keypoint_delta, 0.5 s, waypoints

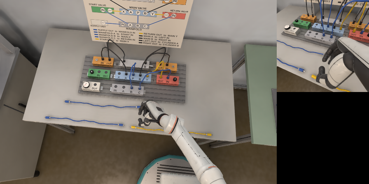R 1 1135 236, -55 81 -19, 2 24 97, 8, tips 25 46 154, 25 87 156, 9 61 105, -14 57 94, -31 56 84. Base. Camera 1230, 0 95 32, 100 0 0

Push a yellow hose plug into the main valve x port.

R504542432522525551526514543t500500500i500500500m500500500r500500500l500500500 B500500500
